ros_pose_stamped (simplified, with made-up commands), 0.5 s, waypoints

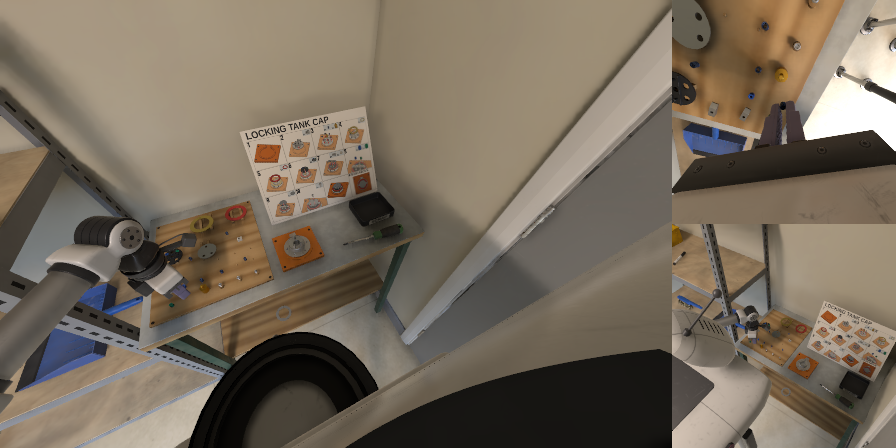R 601 218 867, 0 0 -100, -83 -56 0, 8. Base. Camera 240 -32 1389, 59 -27 -76, -41 -91 0
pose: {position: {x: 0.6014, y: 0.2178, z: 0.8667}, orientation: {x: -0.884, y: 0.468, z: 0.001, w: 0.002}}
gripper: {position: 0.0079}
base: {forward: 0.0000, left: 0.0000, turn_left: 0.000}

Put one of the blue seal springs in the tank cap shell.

pose: {position: {x: 0.6125, y: 0.0240, z: 0.8782}, orientation: {x: -0.925, y: 0.379, z: -0.002, w: -0.002}}
gripper: {position: 0.0000}
